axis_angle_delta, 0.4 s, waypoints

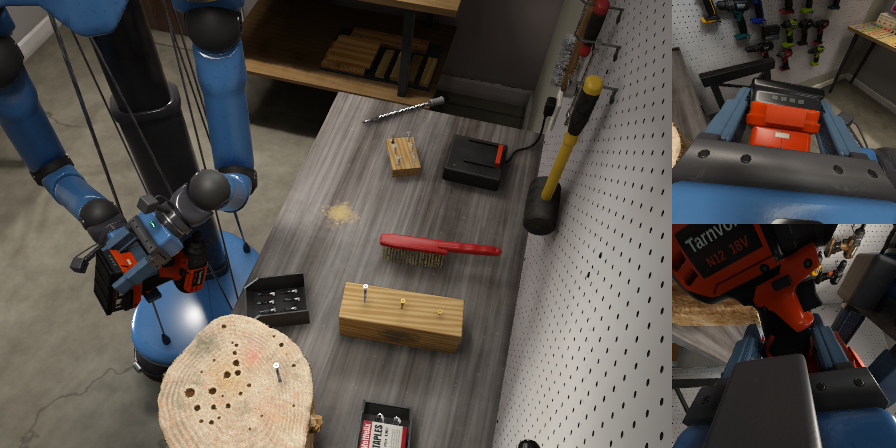R 499 -1 254, 90 43 6, -14 15 98, 59. L 500 -49 321, 38 -88 -29, -92 -37 -9, 74. Base. Camera 1146 217 1214, -58 13 -80, 24 97 -2

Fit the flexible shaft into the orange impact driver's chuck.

right position: -0.1 0.0 0.1; rotation: 0.98 -0.09 0.16 0.7; gripper: 5.0
left position: -0.2 0.1 0.2; rotation: 0.19 -0.85 -0.50 0.4; gripper: 9.4
base: 0.0 0.0 0.0
